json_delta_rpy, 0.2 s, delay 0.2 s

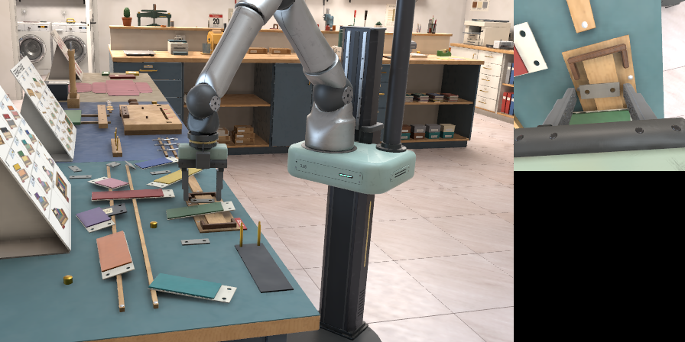R 558 -40 26, 0 0 -100, -68 73 0, 65. Camera 1545 837 471, -78 -57 -28, -60 80 4

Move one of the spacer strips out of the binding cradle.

{}
